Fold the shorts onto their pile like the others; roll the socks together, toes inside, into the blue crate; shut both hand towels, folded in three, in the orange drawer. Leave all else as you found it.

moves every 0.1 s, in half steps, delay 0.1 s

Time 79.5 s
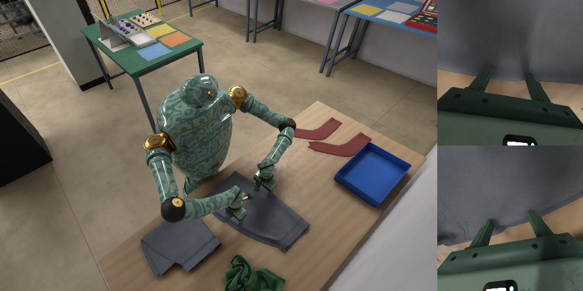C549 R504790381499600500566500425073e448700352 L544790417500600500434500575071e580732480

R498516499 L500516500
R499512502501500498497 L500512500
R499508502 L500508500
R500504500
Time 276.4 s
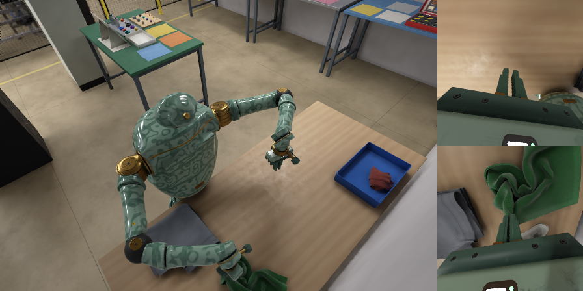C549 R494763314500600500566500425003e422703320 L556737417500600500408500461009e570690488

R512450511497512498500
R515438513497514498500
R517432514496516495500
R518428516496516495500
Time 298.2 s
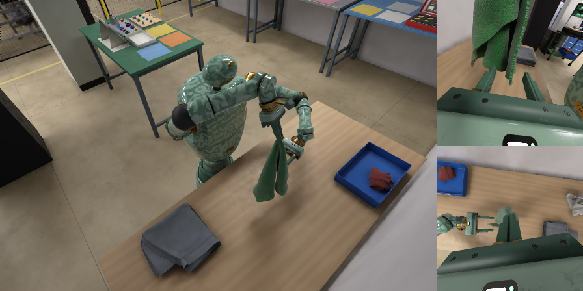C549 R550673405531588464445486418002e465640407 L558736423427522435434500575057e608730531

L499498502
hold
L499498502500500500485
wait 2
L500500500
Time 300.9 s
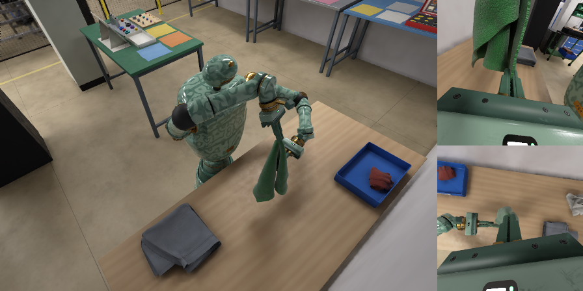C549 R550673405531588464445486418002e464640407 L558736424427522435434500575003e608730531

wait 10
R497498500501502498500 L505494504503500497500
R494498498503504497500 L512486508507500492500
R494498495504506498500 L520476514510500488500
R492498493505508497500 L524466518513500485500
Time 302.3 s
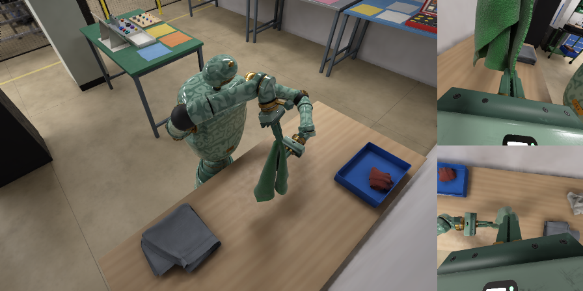C549 R549672404531588465443487419002e464640406 L560734425428526436433500575003e609727531

R491496492507508495500 L530458520518500482500
R488496490510510495500 L533454520521500479500
R489498488510510495500 L534452519520500477500
R492498488510510495500 L534450516520500477500
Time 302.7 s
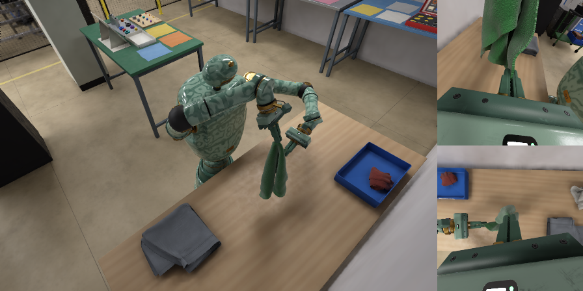C549 R547672402532589468438494422002e462640405 L566725429433545440433500575003e613715533

R493498489510512495500 L531448513520500477500
R492498488510512495500 L528448511520500477500
R492498488508516494500 L529446506515498476500
R493498486511522493500 L527444502512496474500
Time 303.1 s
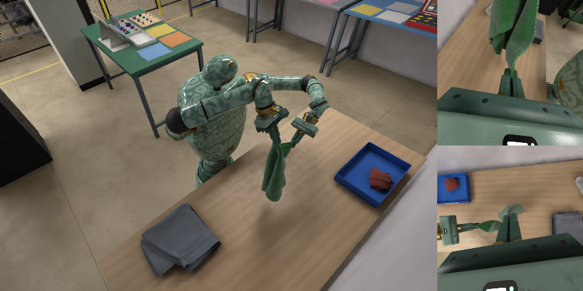C549 R546672399532590471431502427002e460641404 L573714432442563448433501575003e614702530

R495498488512524492500 L528442501511494472500
R496498486513524490500 L530440499509494471500
R497498485512524492500e498508490 L530440496509494471500e490432478
R497498485514524493500e503512487 L528440495509494471500
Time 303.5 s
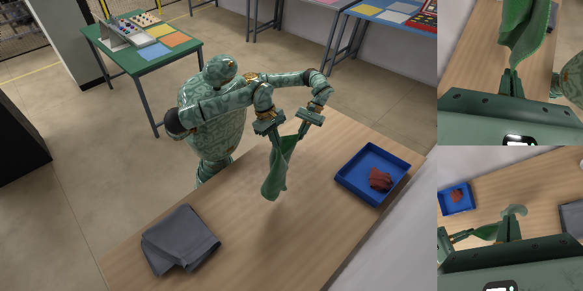C549 R545672396533591474420512441002e458640403 L579702432459577452432509572003e614689525

R499500483514526493500e501510490 L528440495511494472500
R499500483512526492500 L525442492509494474500
R497500485513526490500 L521444491509494471500
R497498485515526492500 L518444492509494471500
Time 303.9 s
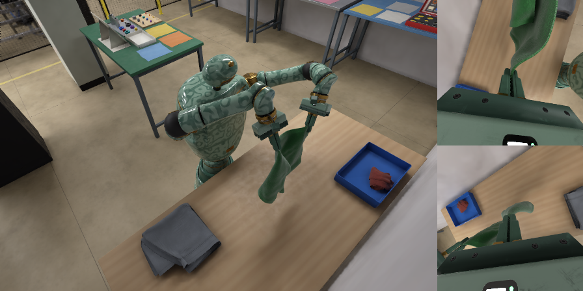C549 R545672392533592477411521459002e458642401 L585689430477587456431517571003e610675519

R499498486516528493500 L516446490511494472500
R500500487516530493500 L515450492512496474500
R500500487516528493500e503512490 L512454492511496475500
R499500489514522493500e503514487 L509460492508496478500
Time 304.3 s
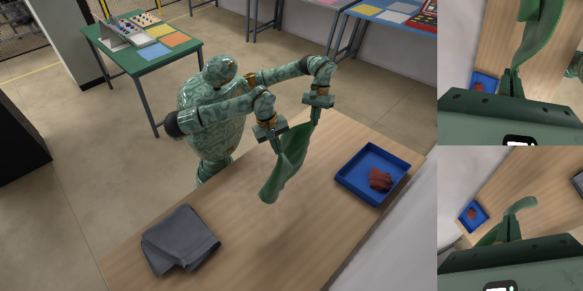C549 R545672389533592481406530481002e458642401 L589678428497593464433525570003e603662512

R499502492510516495500 L505470494506496481500
R500500494507512498500 L503480497503498487500
R501498498504508498500 L502488501
L502496501500500497500
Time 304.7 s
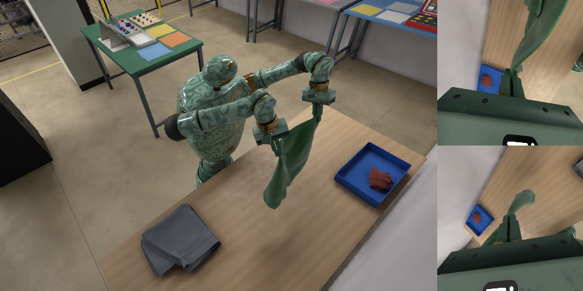C549 R545672387534593484406533494002e458644400 L590673427508594468435529570003e597655508

hold
hold
hold
hold
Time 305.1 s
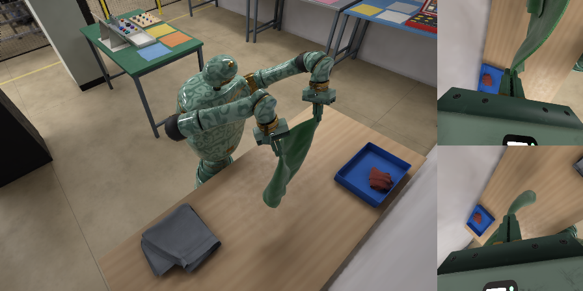C549 R545672387534593484406534495002e458644400 L590673427509594468435530570003e596655507

hold
R497500503
hold
hold
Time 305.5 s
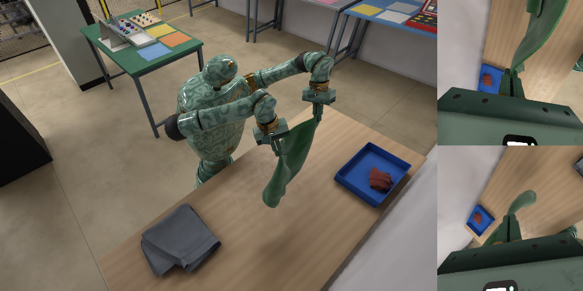C549 R545673387534593484406533495002e458644400 L590673427509594468435530570003e596655507

hold
hold
hold
hold
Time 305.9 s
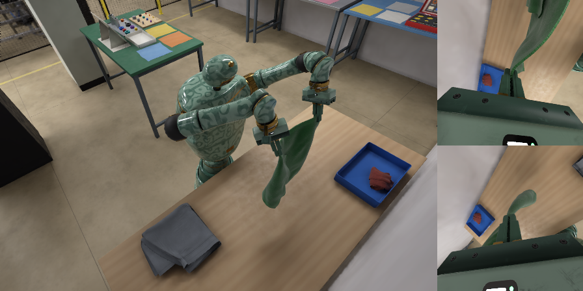C549 R545673387534593484406534495002e458644400 L590673427509594468435530570003e596655507

hold
hold
hold
hold
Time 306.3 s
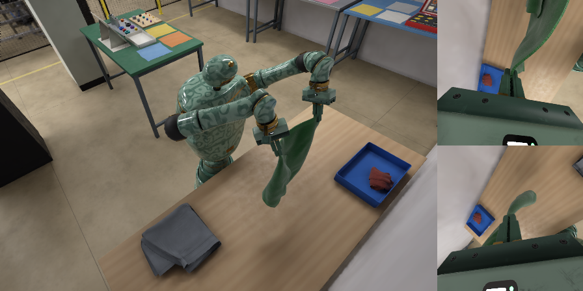C549 R545673387534593484406534495002e458644400 L590673427509594468435530570003e596655507

hold
hold
hold
hold
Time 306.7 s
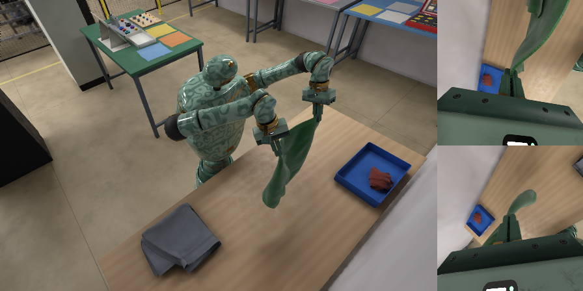C549 R545673387534593484406534495002e458644400 L590673427509594468435530570003e596655507

hold
hold
hold
hold
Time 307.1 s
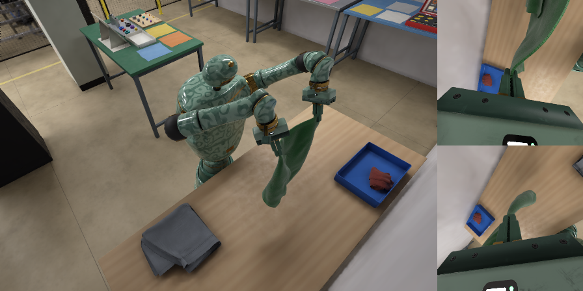C549 R545673387534593484406534495002e458644400 L590673427509594468435530570003e596655507

hold
hold
hold
hold
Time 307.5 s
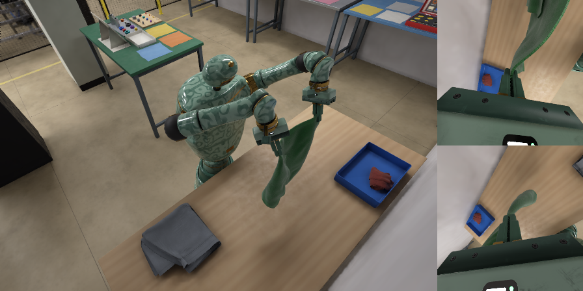C549 R545673387534593484406534495002e458644400 L590673427509594468435530570003e596655507

hold
hold
hold
hold
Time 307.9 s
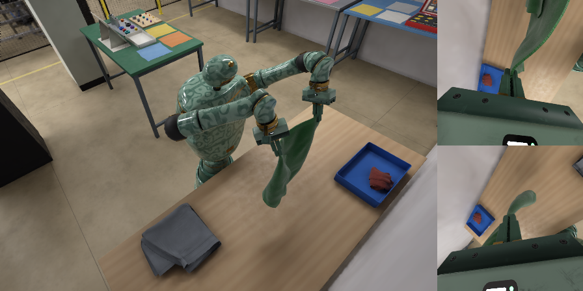C549 R545673387534593484406534495002e458644400 L590673427509594468435530570003e596655507

hold
hold
hold
R501504498501502498500 L501504498
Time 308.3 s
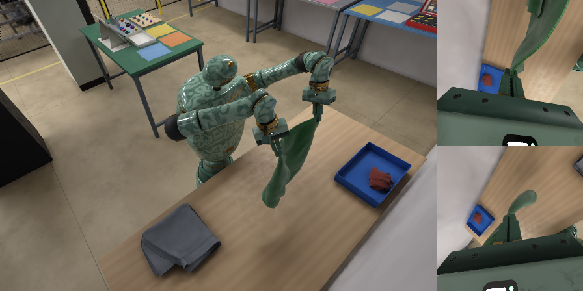C549 R545673387534593484406534495002e458644400 L590673427509594468435530570003e596655507

R504510495505504497500 L504510495
R505518491510504495500 L509520492497500500500
R508522488511506493500 L511528491494500500500
R510528485512508489500 L515532489
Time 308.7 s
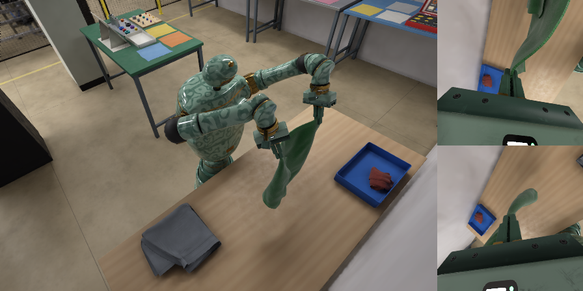C549 R546676386536592488407536499002e458646398 L591676425509594467435530570003e598657507

R511532484515508489500 L516536487496500499500
R510532482516510487500 L515538486494500500500
R510532482515510489500 L515538486494500500500
R511532484515508489500 L519538487494500500500
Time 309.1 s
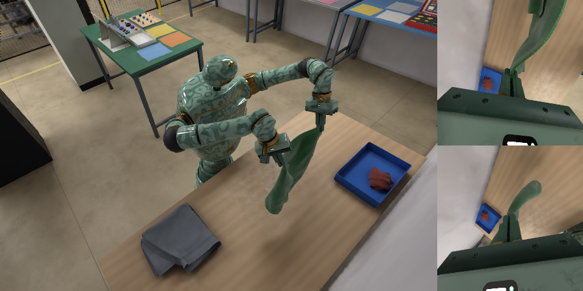C549 R549682382543590495410543509002e456651393 L595684422508593464435532569003e601663507

R511532484515508489500 L516538487496502499500
R513534482516510487500 L515538486496502499500
R511534481516510487500 L515536486493500499500
R510532482515510489500 L517538486
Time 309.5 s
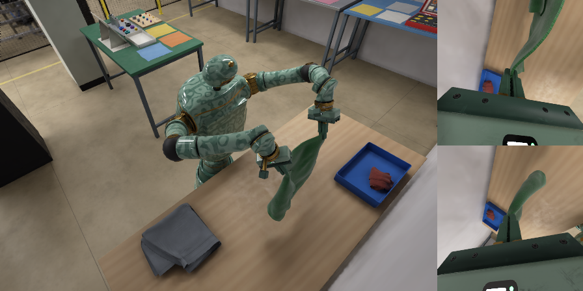C549 R551690378550587502415549520002e455658388 L598693419508592461435534568003e604669507

R511530484515508489500 L516538487496500499500
R511530484516508487500 L516538487494500500500
R510532482516510487500 L516536487494500500500
R510530485513508490500 L515534489494500500500
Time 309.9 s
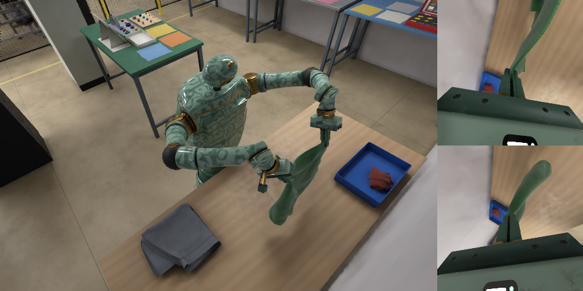C549 R554697374557581509421552532002e453665385 L602701416507590458435537567003e607676507

R509524487512506492500 L512528489496500499500
R506516490509506492500 L509522492
R504510493507506495500 L505514494497500500500
L501506498
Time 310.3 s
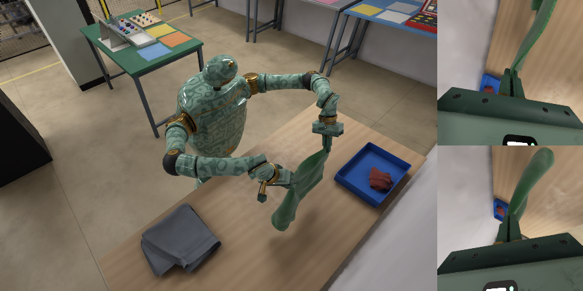C549 R556702371562577512426554540002e453670382 L605707414508589456435538566003e608681507

R500500500 L502500501498500499500
hold
R499500502 L499498502
hold
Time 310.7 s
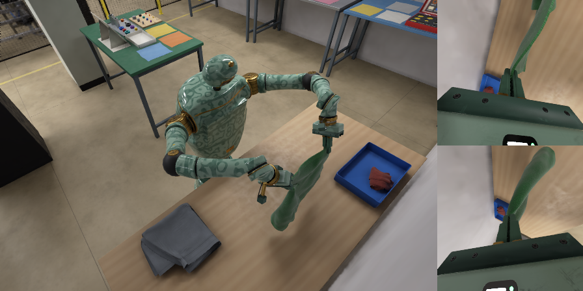C549 R556702370563577512426554541002e453671382 L605708414508589455435539566003e608682507

hold
hold
hold
hold
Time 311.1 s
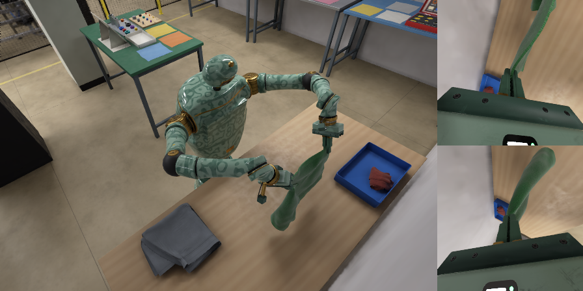C549 R556703370562577512426554541002e453671382 L605708414508589455435539566003e608682507

hold
hold
hold
hold
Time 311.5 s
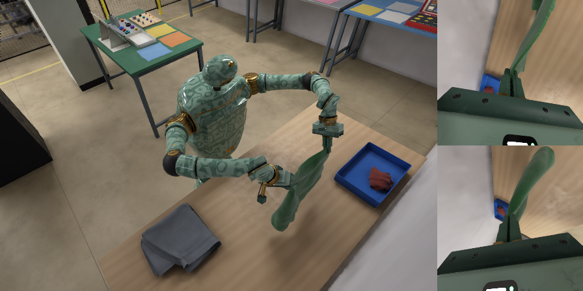C549 R556703370562577512426554541002e453671382 L605708414508589455435539566003e608682507

hold
hold
hold
hold
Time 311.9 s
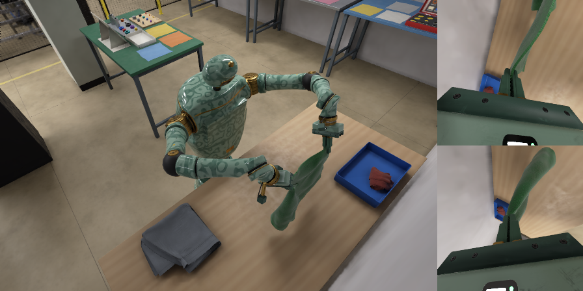C549 R556703370562577512426554541002e453671382 L605708414508589455435539566003e608682507

hold
hold
hold
hold
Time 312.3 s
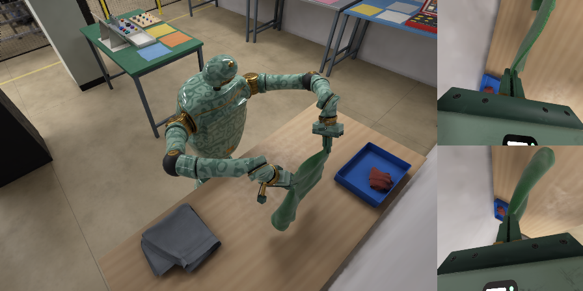C549 R556703370562577512426554541002e453671382 L605708414508589455435539566003e608682507

hold
hold
hold
hold
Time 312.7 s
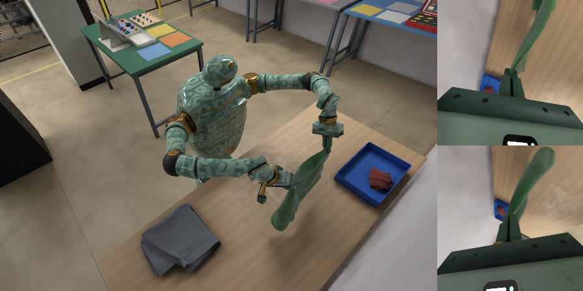C549 R556703370562577512426554541002e453671382 L605708414508589455435539566003e608682507

hold
hold
hold
hold
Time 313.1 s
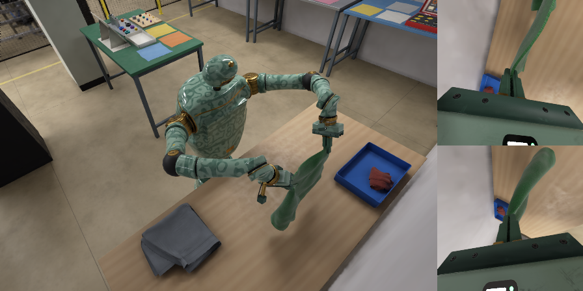C549 R556703370562577512426554541002e453671382 L605708414508589455435539566003e608682507

hold
R499498502503504500500 L499494502501500498500
R497498500507508501500 L499488502504500495500
R498498499510512501500 L500478503507500492500
R497498497514516502500 L503472503508500491500
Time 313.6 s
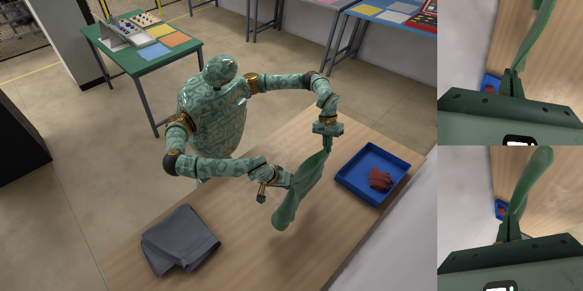C549 R556703370562577512427552545002e453671382 L605706414509590457436539567003e608681506

R497498500516522503500 L503464503509500487500
R497498500519524503500 L502458504510500485500
R496498499519522503500 L502452504513500485500
R496498499517520502500e495490503 L500450503513500485500
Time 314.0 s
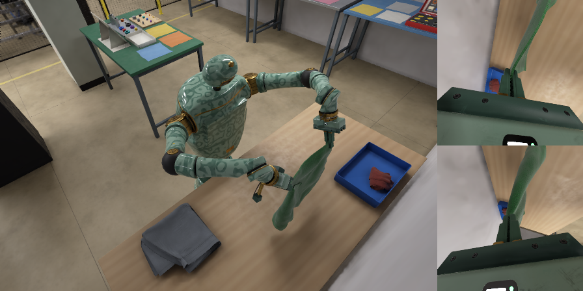C549 R556703370563577513435543562002e452670382 L606698414518592464440539569003e604674503

R497498500513512498500 L497446497514500483500
R499498502511504493500 L494444495516500482500
R499500502509502492500 L490446494516500482500
R500500500507500492500 L489450491513500482500
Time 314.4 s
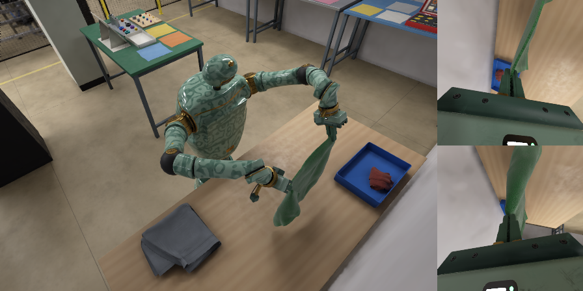C549 R555702370566574515440538570002e451669382 L605687414529592474444538574003e597665496

R500500503504500495500 L490460494509500487500
R500498503504500495500 L493472496507500492500
L496486499504500495500
hold
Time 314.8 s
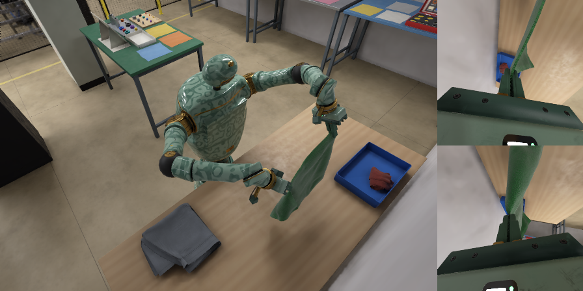C549 R555702370568571518442538572002e449671381 L603679412536591481447537576003e588658490

L500498500
R499498502
hold
hold
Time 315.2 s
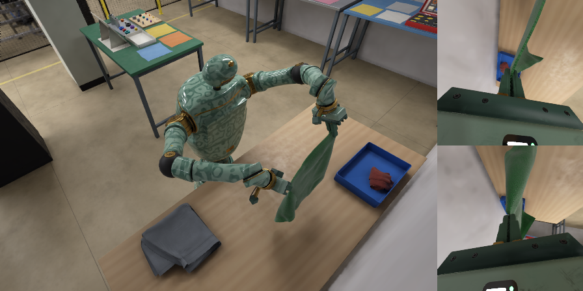C549 R555702370568571518442538572002e449672381 L603679412537591481447537576003e587658489

hold
hold
hold
hold
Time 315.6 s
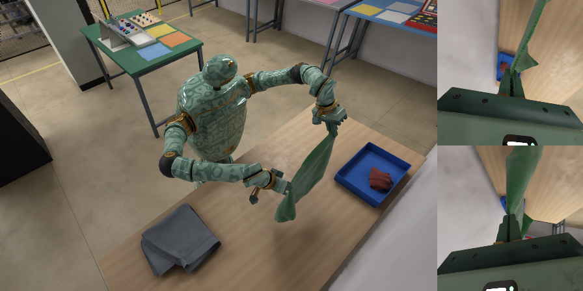C549 R555702370568571518442539572002e449672381 L603679412537591481447537576003e587658489

hold
hold
hold
hold
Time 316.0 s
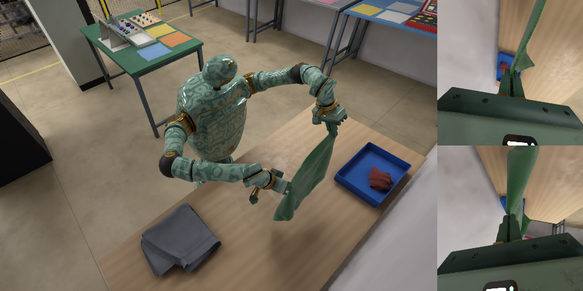C549 R555702370568571518442539572002e449672381 L603679412537591481447537576003e587658489

hold
hold
hold
hold
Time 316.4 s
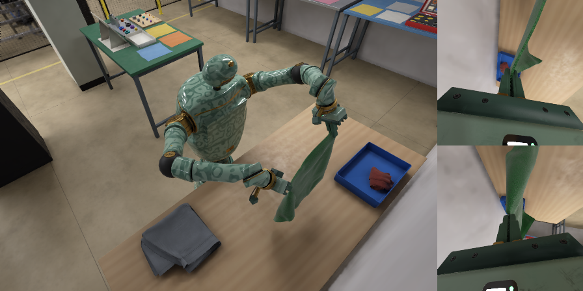C549 R555702370568571518442539572002e449672381 L603679412537591481447537576003e587658489

hold
hold
hold
hold
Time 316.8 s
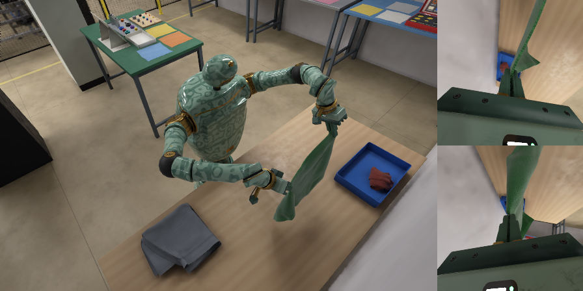C549 R555702370568571518442539572002e449672381 L603679412537591481447537576003e587658489

hold
hold
hold
hold
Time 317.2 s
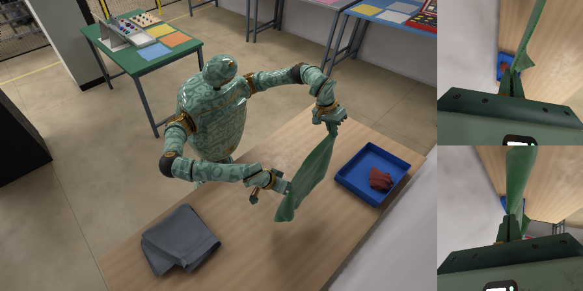C549 R555702370568571518442539572002e449672381 L603679412537591481447537576003e587658489

hold
hold
hold
hold
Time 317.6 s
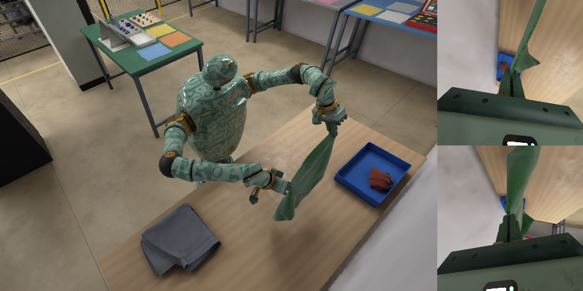C549 R555702370568571518442539572002e449672381 L603679412537591481447537576003e587658489

hold
hold
hold
hold
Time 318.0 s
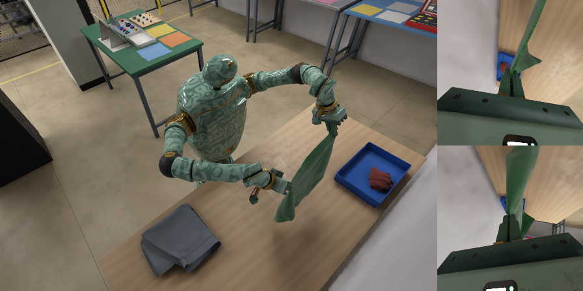C549 R555702370568571518442539572002e449672381 L603679412537591481447537576003e587658489

hold
hold
hold
hold
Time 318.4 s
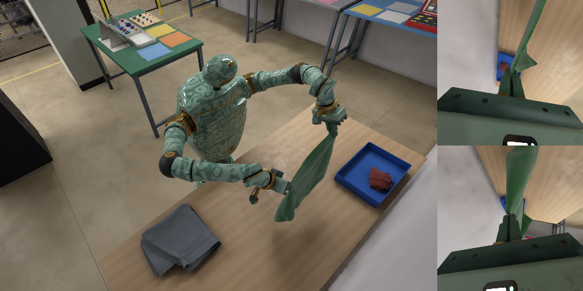C549 R555702370568571518442539572002e449672381 L603679412537591481447537576003e587658489

hold
hold
hold
hold
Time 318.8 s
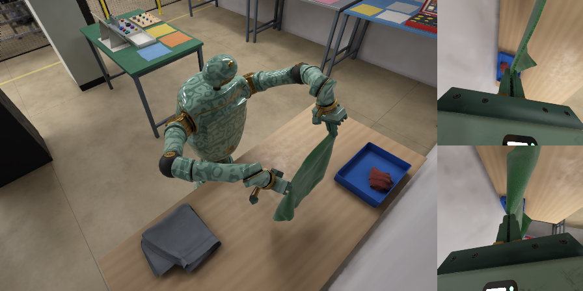C549 R555702370568571518442539572002e449672381 L603679412537591481447537576003e587658489

hold
hold
R501500498 L503506500499502502500
R504500495497500500500 L507516498495502503500
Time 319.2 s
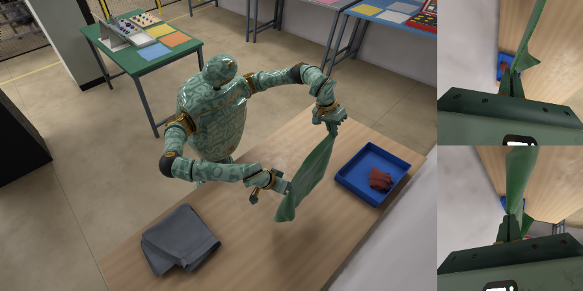C549 R555702370568571518442539572002e449672381 L603679412536591481447537576003e587658489

R508500494494502500500 L515528495493500505500
R509502492494502500500 L518538494492500506500
R509506489494502500500 L518546492489500507500
R509510489492500501500 L521552491486502507500
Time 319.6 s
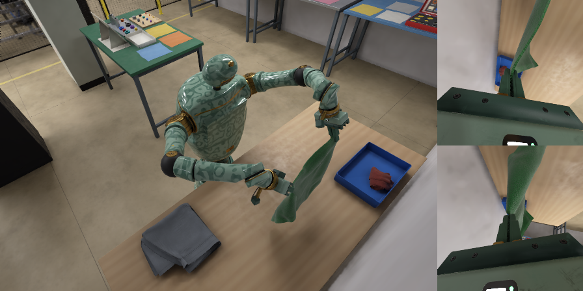C549 R557703368568572515442541571002e451672381 L607686411533591476446539574003e592662491

R511512491490500499500 L519554493487502510500
R511514491492502501500 L518554494487500510500
R507516492493502499500 L514554493488500508500e527534523
R504520493493502499500 L512554495488502508500e527536523
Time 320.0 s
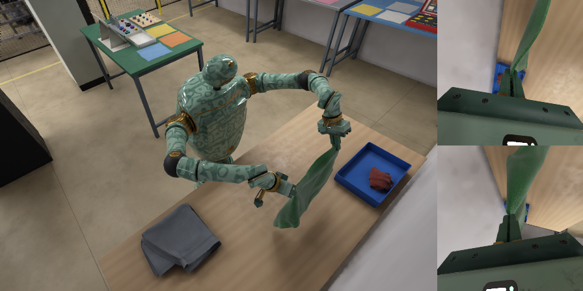C549 R560706366568573510442545568002e453672381 L611699408527591467443542571003e599672495

R504522493492502501500 L510554495488502508500
R507524495492500501500 L510554495485500508500
R505524497490500499500 L508554497485500508500
R503528497490502499500 L505554497487500510500
